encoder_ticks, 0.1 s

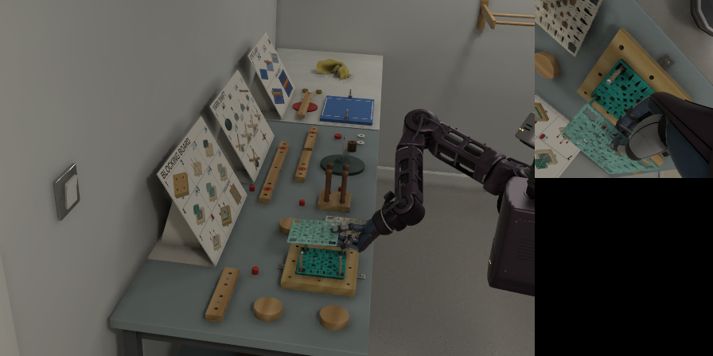R joints 108 26 -121 132 33 -75 -67, 503 -26 128, 98 17 -2, -2 -1 -100, 1, tips 13 32 105, 20 45 105, 6 45 105, -8 35 47, -18 35 43. Torso joints 565. Base. Camera 203 1383 991, 29 -85 -44, -94 -34 3
3281,2341,673,3547,2425,1194,1289,1,13,32,105,20,45,105,6,45,105,-8,35,47,-18,35,43,565,0,0,2048

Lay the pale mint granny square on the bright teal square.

3248,2360,642,3602,2344,1142,1327,0,15,44,100,18,39,103,5,38,102,-8,35,48,-18,35,43,565,0,0,2048
